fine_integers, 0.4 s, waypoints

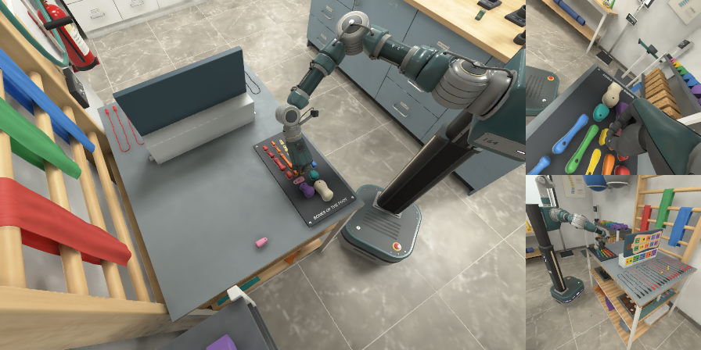R 267 -478 845, 2 1 -100, 54 84 2, 0, tips 14 37 125, 17 48 124, 6 44 68, -10 41 61, -21 40 55. Base. Camera 768 -345 1692, -41 -25 -88, -49 87 -2
26662,-47795,84484,8877,29992,209,0,1428,3748,12491,1727,4782,12409,592,4406,6842,-1001,4109,6096,-2139,4006,5524,0,0,0

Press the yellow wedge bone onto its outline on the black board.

28047,-48325,85988,10448,29586,73,0,1470,3296,12436,1632,5877,12695,589,4405,6926,-1016,4037,6122,-2120,4006,5621,26,2,-9
